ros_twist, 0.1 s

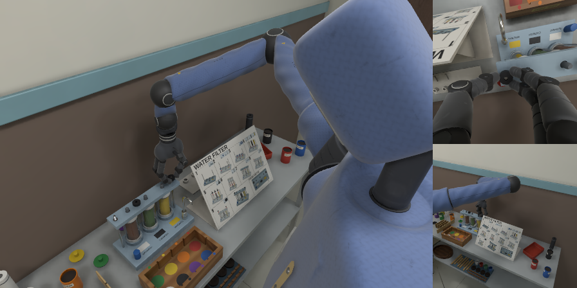R 647 -402 1065, 0 0 -100, 50 87 0, 18, tips 0 -21 176, 15 18 177, -15 19 178. Base. Camera 148 288 1822, 33 -74 -58, -91 -42 2

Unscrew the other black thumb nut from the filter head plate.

twist: {linear: {x: 0.000, y: 0.000, z: 0.000}, angular: {x: 0.02, y: 0.05, z: 1.78}}
gripper: {position: 0.003}
thumb: {thumb_x: 0.000, thumb_y: 0.000, thumb_z: 0.000}
index: {index_x: 0.000, index_y: 0.000, index_z: 0.000}
middle: {middle_x: 0.000, middle_y: 0.000, middle_z: 0.000}
cmd_vel: {linear: {x: 0.000, y: 0.000}, angular: {z: 0.00}}
